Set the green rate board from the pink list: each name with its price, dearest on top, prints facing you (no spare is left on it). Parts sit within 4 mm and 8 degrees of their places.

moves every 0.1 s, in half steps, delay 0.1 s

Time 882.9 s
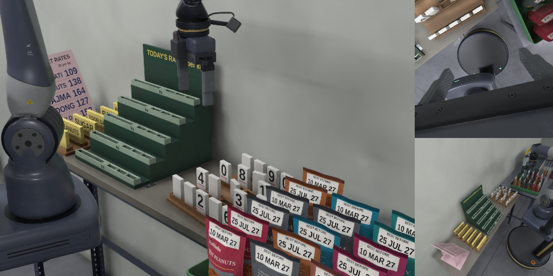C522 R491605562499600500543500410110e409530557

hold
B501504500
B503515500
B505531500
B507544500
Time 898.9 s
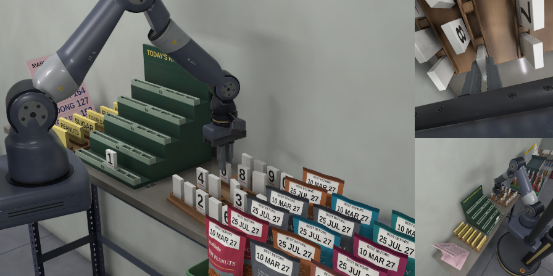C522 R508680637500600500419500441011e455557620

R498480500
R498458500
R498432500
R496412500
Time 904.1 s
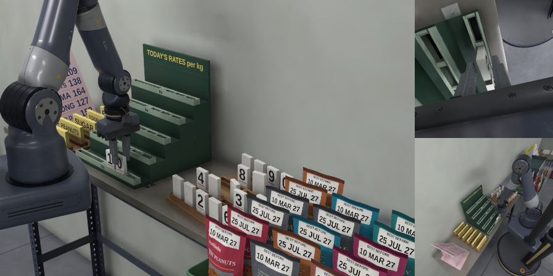C522 R435680651499600499427499432027e420540632

R525462479
R547464463500502500500
R574472455500504500500
R592484455500504500500
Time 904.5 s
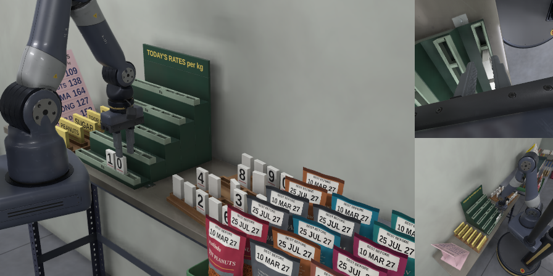C522 R440673647499600500426499433027e418537624

R603494464500504500500
R608498473
R610500477498504498500
R611500481498506498500
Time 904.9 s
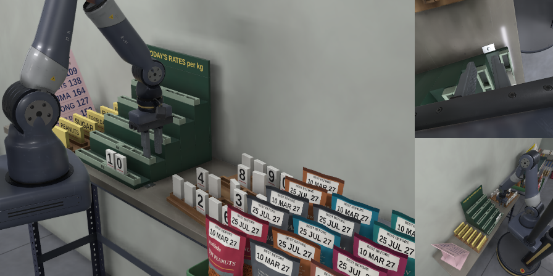C522 R465671639499600500424499435027e430540619

R609502483
R609502481500504498500
R607502481500506498500
R607502481
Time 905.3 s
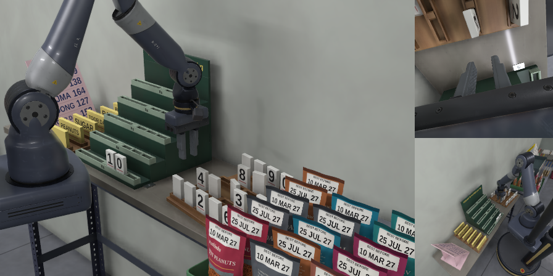C522 R488671636499600500422500438027e442546617

R609502479500504498500
R606500477500504498500
R604500476500504498500
R604500476500504498500
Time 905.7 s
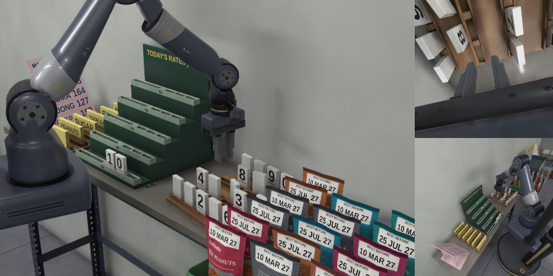C522 R509672632500600500420500440027e452553616

R604500474
R598500476
R575502481
R550502486
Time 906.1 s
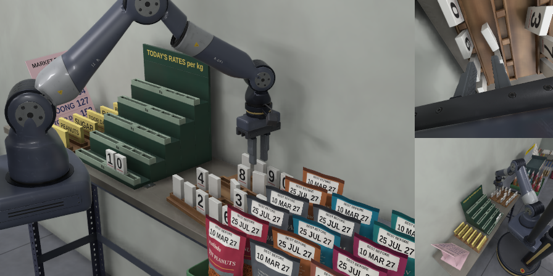C522 R534672627500600501419500442027e466567613

R523500493
hold
hold
hold
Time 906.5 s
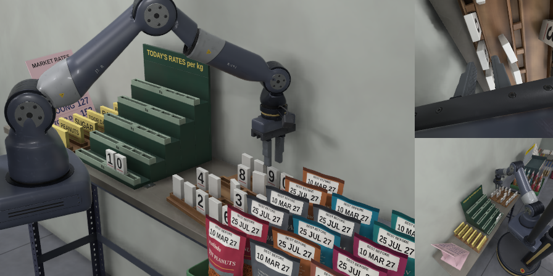C522 R538673625500600500419501442027e467569613

hold
hold
R496498500
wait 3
R500512500
R502524502
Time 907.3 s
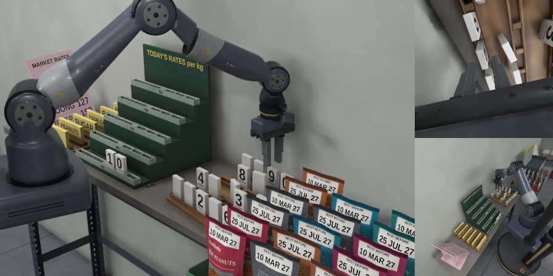C522 R538673626500600500419501442027e467569613

R502530502
R500528500498500500500
R498522498
R498514500
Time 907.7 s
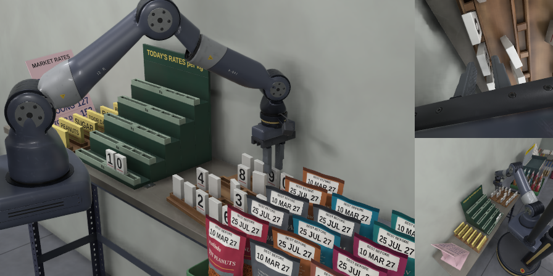C522 R539679626500600500419500442027e470573614

hold
hold
R498498500502500500473
hold
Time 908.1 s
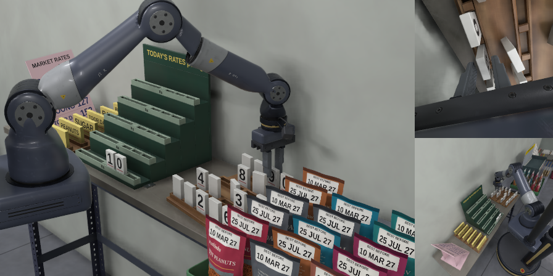C522 R539680626500600500419500442027e470573614

hold
hold
hold
hold
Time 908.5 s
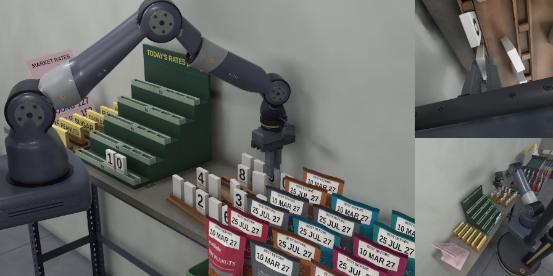C522 R539681626500600500419500442011e470573614

R498496498
R498480498
R498458498
R498430500
R498414500
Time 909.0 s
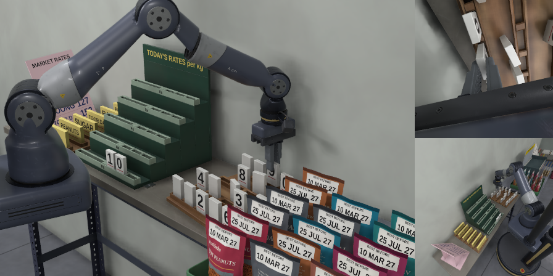C522 R539672626500600500419500442011e467569613

R490418501
R475436503
R445454507
R414466510
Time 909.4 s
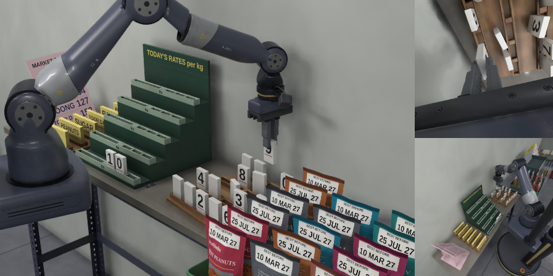C522 R533658627500600500419500442011e459559612

R396482511
R392496511500498502500
R388504508500496502500
R386508506500496502500
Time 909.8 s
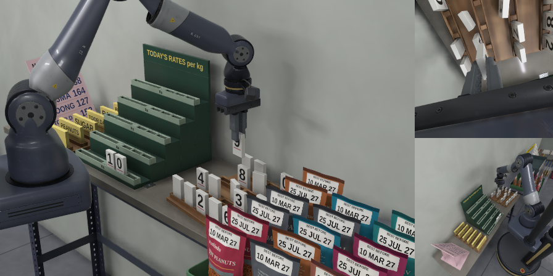C522 R510656629500600500420500440011e444546612

R390512509500494500500
R390514513500494500500
R391516515500494502500
R391516517500494502500
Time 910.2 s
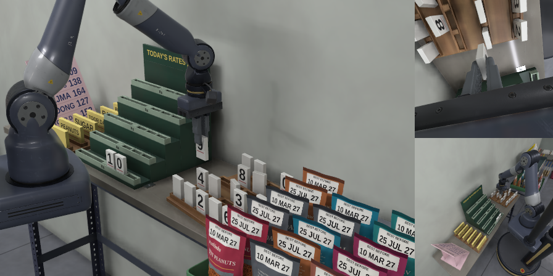C522 R489659631500600500422500437011e434540612

R390516523500494502500
R392518525500494502500
R394520527
R398522530502496500500
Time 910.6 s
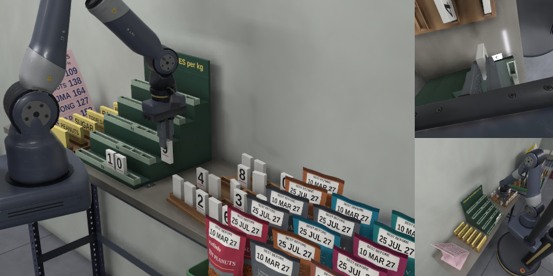C522 R466663636500600499425499434011e423536614

R404530530502496500500
R412536529
R439538521
R469534510
